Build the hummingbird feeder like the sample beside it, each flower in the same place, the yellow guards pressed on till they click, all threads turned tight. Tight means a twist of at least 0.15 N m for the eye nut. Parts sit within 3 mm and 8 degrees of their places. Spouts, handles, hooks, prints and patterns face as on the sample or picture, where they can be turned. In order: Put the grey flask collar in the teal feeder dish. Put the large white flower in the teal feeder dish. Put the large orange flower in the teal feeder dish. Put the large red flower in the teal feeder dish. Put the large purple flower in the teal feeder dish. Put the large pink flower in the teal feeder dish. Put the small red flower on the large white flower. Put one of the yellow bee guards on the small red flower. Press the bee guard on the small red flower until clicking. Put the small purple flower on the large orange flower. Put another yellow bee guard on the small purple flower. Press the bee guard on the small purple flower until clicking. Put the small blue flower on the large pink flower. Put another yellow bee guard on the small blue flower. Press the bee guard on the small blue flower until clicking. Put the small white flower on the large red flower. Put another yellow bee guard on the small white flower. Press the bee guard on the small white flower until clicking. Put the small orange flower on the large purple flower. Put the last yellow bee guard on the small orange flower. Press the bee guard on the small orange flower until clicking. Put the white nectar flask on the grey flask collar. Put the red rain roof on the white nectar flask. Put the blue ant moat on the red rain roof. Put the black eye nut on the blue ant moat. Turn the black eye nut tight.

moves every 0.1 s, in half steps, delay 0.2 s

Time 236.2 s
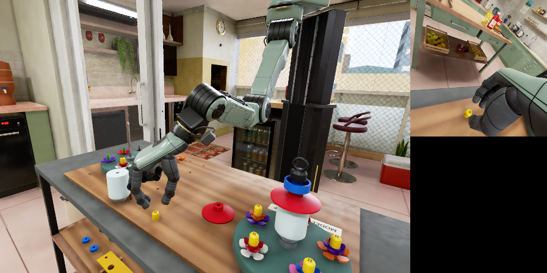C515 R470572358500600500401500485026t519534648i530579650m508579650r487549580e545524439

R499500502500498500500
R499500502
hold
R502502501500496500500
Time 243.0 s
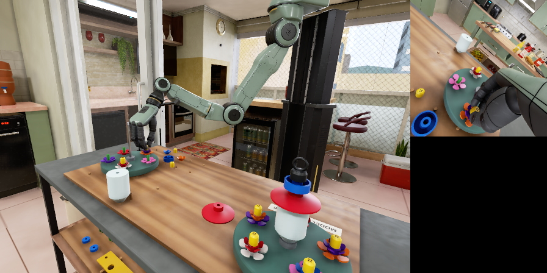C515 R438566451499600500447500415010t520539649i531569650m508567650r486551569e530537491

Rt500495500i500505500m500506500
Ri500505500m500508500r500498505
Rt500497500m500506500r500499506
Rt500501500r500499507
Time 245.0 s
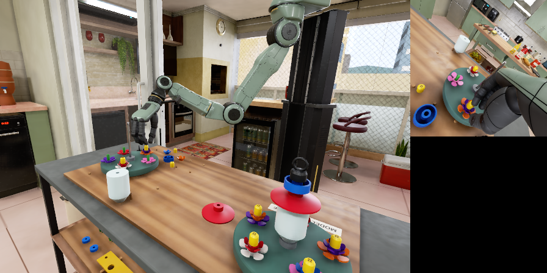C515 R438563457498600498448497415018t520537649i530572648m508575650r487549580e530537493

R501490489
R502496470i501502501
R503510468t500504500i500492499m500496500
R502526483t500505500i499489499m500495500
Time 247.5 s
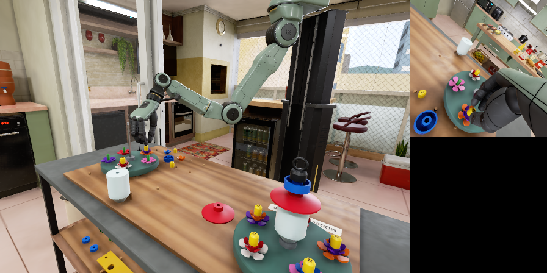C515 R442559456499600500455500411016t519538648i531574650m508574650r487549575e530537493

R550544568501470498500t500493500i500507500m500507500r500500503
R543544556501474498500t500490500i500510500m500510500
R533540541501480498500t500491500i500509500m500509500
R521538524501486498500r500500501
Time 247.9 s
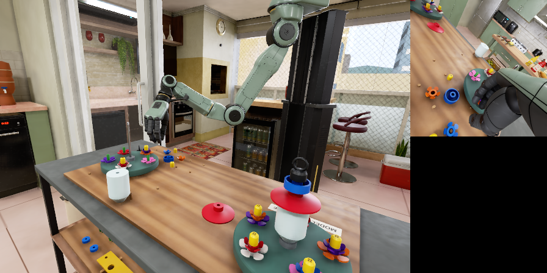C515 R453566471499600499475499403030t519532648i531581650m508581650r487548579e536541499

R510528512501492498500
hold
hold
R500500500
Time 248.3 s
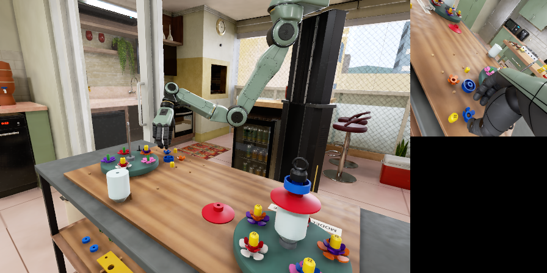C515 R456572474500600499482499402041t519526648i531586650m508586650r487548580e538541500

hold
R500506500
R502518501500498500500
R502526501500496500500
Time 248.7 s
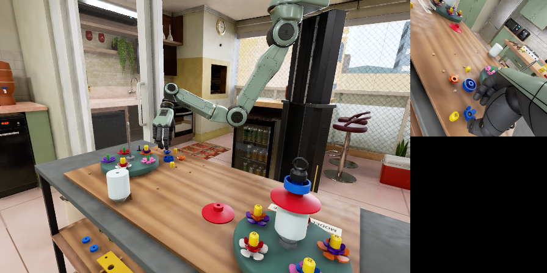C515 R456573474500600500482500402041t519526648i531586650m508586650r487548580e538541500

R502530501
R500526500t500504500i500497500m500497500
R500514500t500505500i500496500m500495500
R500504500i500496500
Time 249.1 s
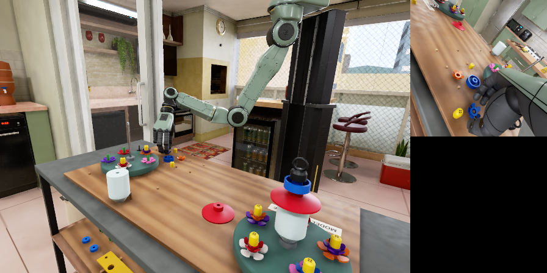C515 R456579474500600500484500401038t519528648i531585650m508585650r487548580e539542500

Rt500504500i500496500m500495500
Rt500503500i500496500m500495500
Rt500498500i500496500m500499500
Rt500501500i499500500m500499500
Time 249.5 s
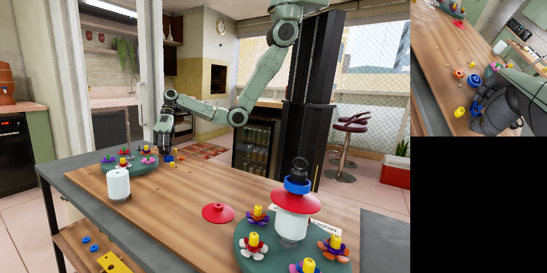C515 R456579474500600500484500401031t519531649i531581650m508580650r487548580e539542500

Rt501506499i499499500m500498499r500500498
Rt501511498i499498499m500496498r500500496
R501490498t501508499m500497499
R502470492i500496499m500496499r500500496
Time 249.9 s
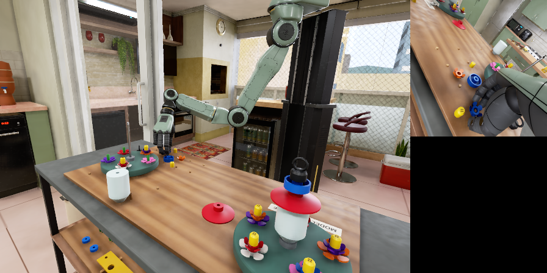C515 R456579474500600500484500401030t520532649i531581650m508580650r487548578e539542500

R504460475500502500500r500500497
R510460449500504500500r500500497
R514464429500506500500t500508498r500500497
R511468416500506500500r500501497
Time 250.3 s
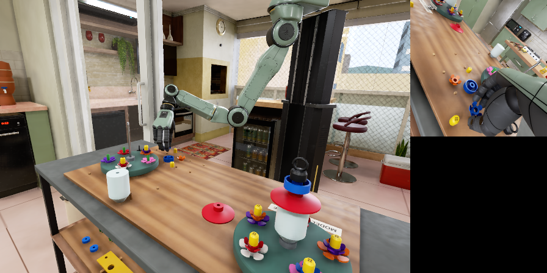C515 R457571466500600500482500402029t520531649i531580650m508579650r487548573e539542498

R502470411500506500500r500501497
R489468411500506500500t500509498i499496499r500501497
R475470418498506499500m500496498
R464472425498506499500t500510498i499495499m500495498r499501498
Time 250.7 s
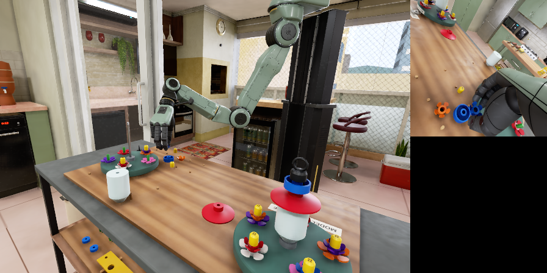C515 R457564447500600501477501403029t520532649i531580650m508579650r487550569e537541491

R460476437498506499500r499502499
R461480449499504502500
R469488460499504502500r500501499
R479494471
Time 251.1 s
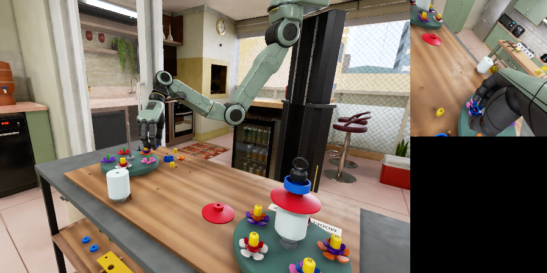C515 R449559435501600500474501404029t519532649i531580650m508579650r486551568e529536484

R486500484
R495502493
R499500497
hold
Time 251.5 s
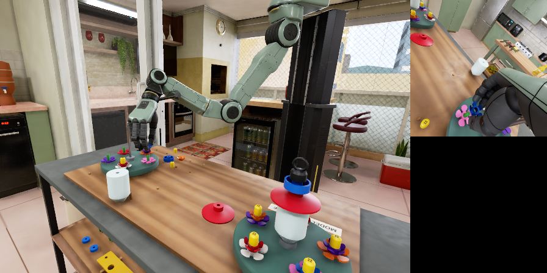C515 R446559430500600500473500404029t519532649i531580650m508579650r486552567e526533482

hold
hold
R502522501500498500500
R504538502500496500500
R502532501500496500500
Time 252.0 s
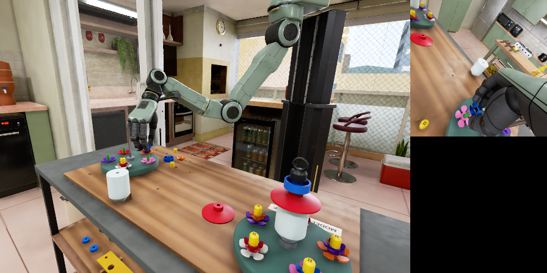C515 R446561430500600500473500404029t519532649i531580650m508579650r486552567e526534482

R500516500
R500506500
R502504501
R502510501
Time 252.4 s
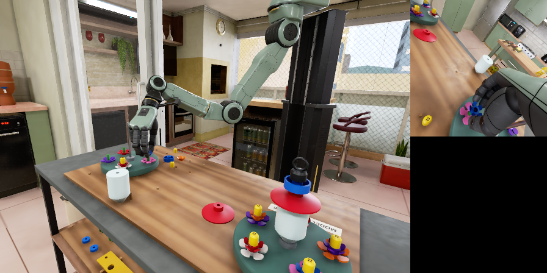C515 R446565430500600500475500403029t519532649i531580650m508579650r486552567e527535483

R500516500
R500518500
R500516500
R500510500
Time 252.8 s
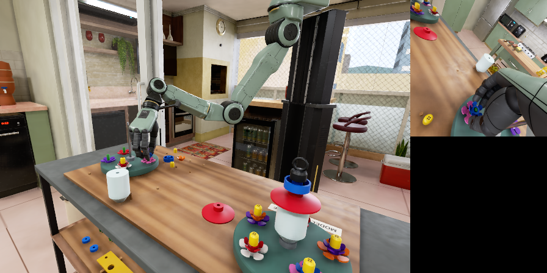C515 R446568430500600500475500403029t519532649i531580650m508579650r486552567e528535483

hold
hold
Rt501507498i500497499m500497499
Rt500502500i500499500m500499500
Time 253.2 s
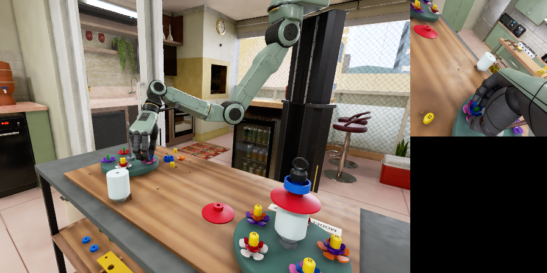C515 R446570430500600500475500403029t519532649i531580650m508579650r486552567e529535483

Rt500499500i500501500m500501500
hold
Rt500499500i500501500m500501500
Ri500501500m500501500
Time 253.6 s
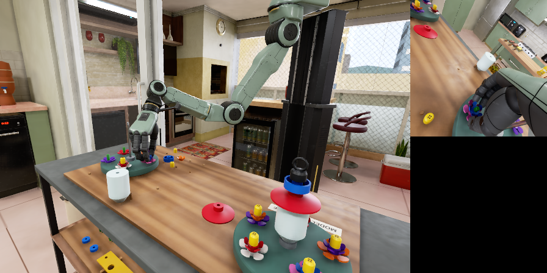C515 R446570430500600500475500403032t519530649i531582650m508581650r486552567e529535483

Rt500497500i500503500m500503500
hold
hold
hold
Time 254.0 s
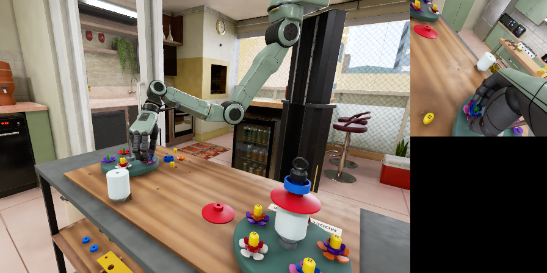C515 R446570430500600500475500403037t519528649i531584650m508583650r486552567e529535483

hold
hold
R500494500
R500476500500502500500
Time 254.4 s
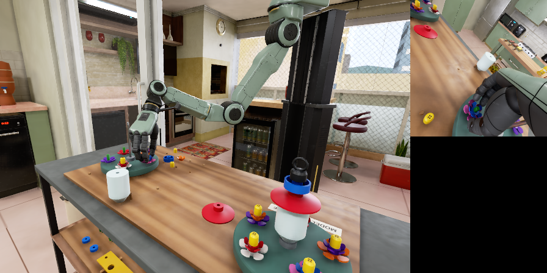C515 R446570430500600500475500403038t519527649i531585650m508584650r486552567e529535483

R502460505500506500500r500498504
R511456526500516500500m500501500r500497507
R520464548500526500500t501503500i500498500m500498500r500497512
R527484566500532500500t501506500i500495500m500495500
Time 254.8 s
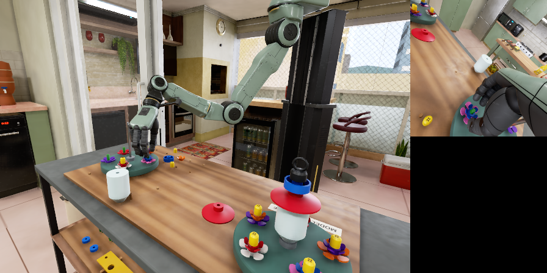C515 R448561434500600500466500406038t519527649i531585650m508584650r486549572e529536484

R531500576500534500500
R532512579500534500500t500502500i500499500m500499500
R531516576501534498500t500505499i499497499m500498499r500501499
R531518576501534498500t499500500i500499500m500499500r501500500
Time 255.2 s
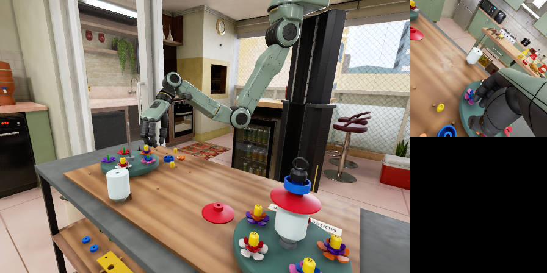C515 R454561451499600499443499418029t520533649i531581650m508580650r486548580e541543490

R531520576501534498500t500503499i500498499m500497499r500500499
R532520574501534498500t500506498i500497499m500497499r500500497
R528520573500532500500t500499500i500501500m500501500r500500501
R525522565502528501500t500501500i500500501m500499500r500500501
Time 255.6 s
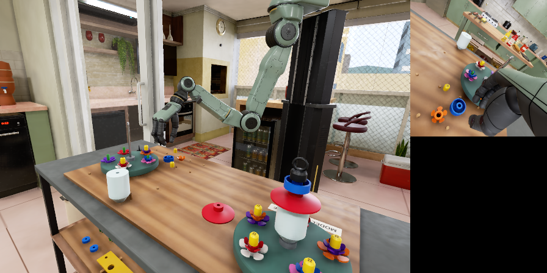C515 R460565465500600499426499433022t520536648i531578649m508577649r486548578e555548496

R522522554503526499500t500504500i500499500m500498500r500501498
R515524537503520499500t501507498i499496499m500496499r500500496
R510524521501512498500t500496501i500501500m500502501r500500501
R504516509
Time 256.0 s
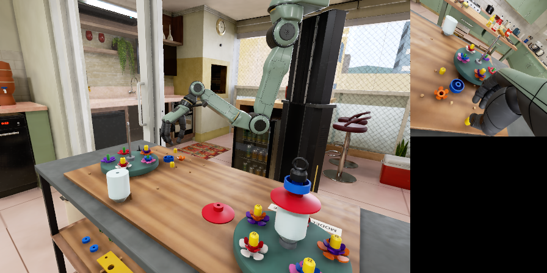C515 R465570477500600499414499449017t520540647i530577649m508575649r486549576e566550498

hold
R498500499502500501500
Rr500500501
hold
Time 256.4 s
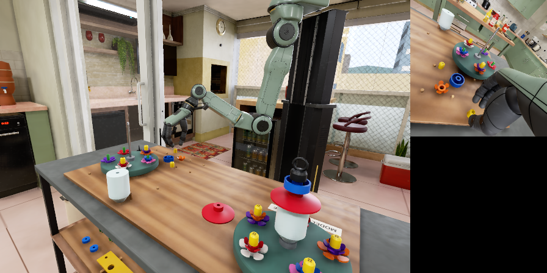C515 R466572478500600500413500451026t520534649i531579650m508578650r486549579e568551498

hold
R499506502500504500500
R498516504500508500500t500502500m500498500
R498528504500506500500t500505500i500496500m500495500
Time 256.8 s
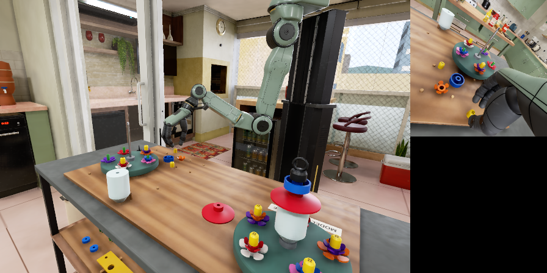C515 R466572479500600500412500452026t520534649i531579650m508578650r486549580e568551498

R500534500m500495500
R502526501t500505500m500495500
Rt500504500i500496500m500495500
R500502500t500504500i500496500m500495500
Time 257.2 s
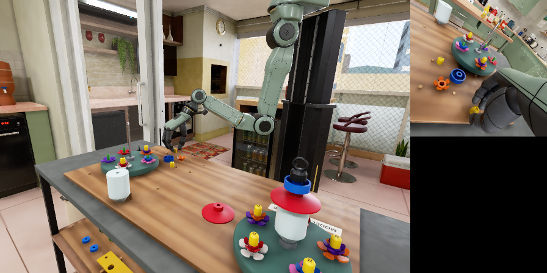C515 R465578479500600500411500454017t520538649i531575650m508573650r486549580e571551498

Rt500504500i500496500m500495500
Rt500504500i500496500m500495500
Rt500499500i500496501m500500499
Ri500496500m500500499
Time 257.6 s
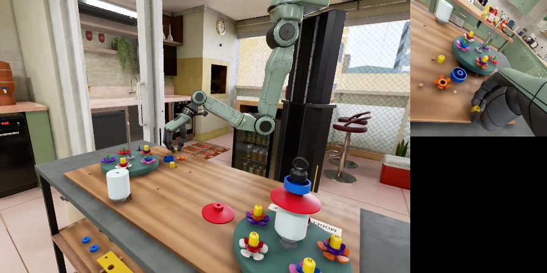C515 R465579479500600500411500454009t520542649i531571650m508568651r486549580e571551498

Rt500504499i500500499m500497499
R498498499500502500500t500509498i499500499m500495499r500500497
R498482495500506500500m500496499r500500496
R496464487500510500500i499498499
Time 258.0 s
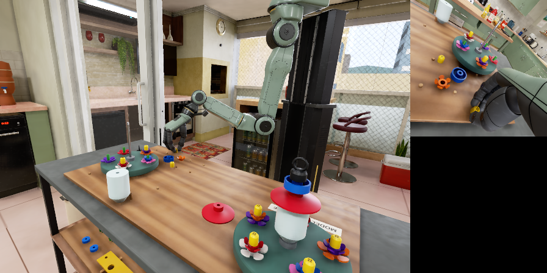C515 R465579479500600500411500455008t520542649i531570650m508568650r486549579e571551498

R490464475500520500500t500506498i500497499m499496498r500500497
R485472463500530500500m499495498r500500497
R486480457500534500500t500507498r500500497
R484482456500534500500t500508498i499496499r500501497
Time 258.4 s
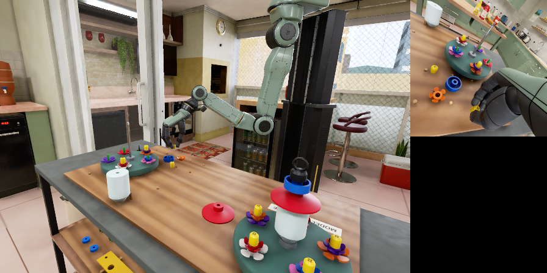C515 R463572474500600500405500469007t520543649i531570650m508567650r486549575e568551496

R484484456500534500500r500501497
R484486456500534500500r500501497
R484486456500534500500r500501497
R484486456500534500500
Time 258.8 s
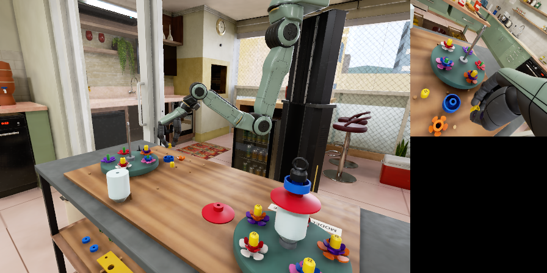C515 R459568463500600500400500498007t520543649i531570650m508567650r486550570e563550492

R482484455500534500500r500501498
R482486455500534500500
R484486456500534500500
R484486456500534500500
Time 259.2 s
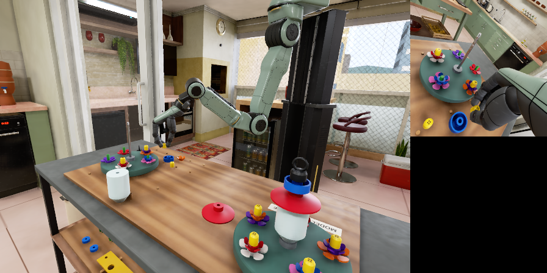C515 R456565454500600500402500521007t520543649i531570650m508567650r486551568e555547485

R484486456500534500500
R482486455500534500500
R482488455500534500500
R484488456500534500500
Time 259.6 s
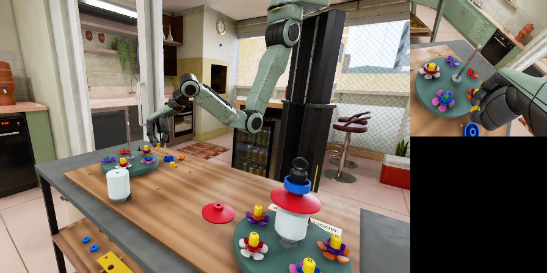C515 R452562444500600500412500547007t520543649i531570650m508567650r486551568e547543475

R484486456500534500500
R483488458500534500500
R487492464500528500500
R489498472500520500500
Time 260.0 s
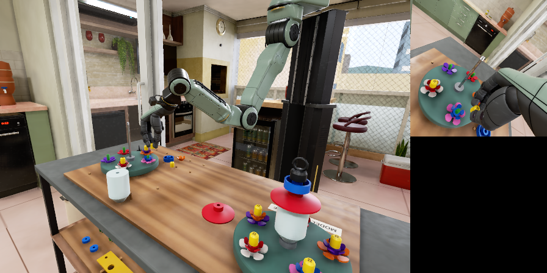C515 R449559435500600500427500568007t520543649i531570650m508567650r486551568e538535464

R493500483500510500500
hold
R501500498t499506498i500497499
Rt499505499r500500501
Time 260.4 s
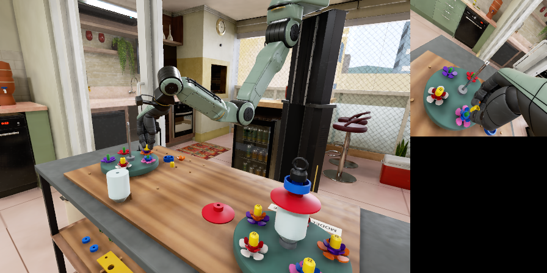C515 R447559430500600500434500575007t520543649i531570650m508567650r486551568e534532460

R500500500
Ri499498499r500500502
R500502500t500506498
R498510499501494498500
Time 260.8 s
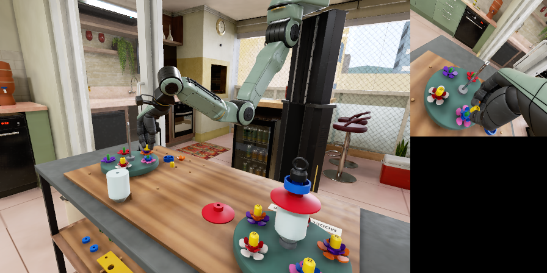C515 R447559430500600500434500575007t519542649i531569650m508567650r486551569e534532460

R497520496501490498500
R497522496500492500500
R498516499
R500514500t500507498
